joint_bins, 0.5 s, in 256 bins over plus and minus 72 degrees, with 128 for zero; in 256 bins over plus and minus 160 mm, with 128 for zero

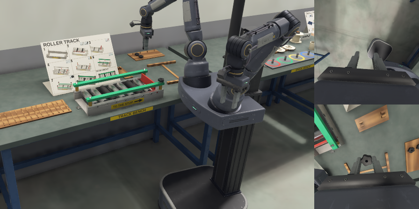R joints 17 4 -44 106 -9 54 -50, 223 -534 190, 0 0 -100, -11 -99 0, 32. L joints -16 -15 -38 99 -28 85 -1, 267 447 332, 0 0 -100, 34 -94 0, 43. Torso joints 581. Base. Camera 1012 1426 981, -36 -79 -49, -92 38 6

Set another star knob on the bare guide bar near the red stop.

108 116 149 151 105 126 172 57 128 128 128 128 128 128 128 100 128 128 128 128
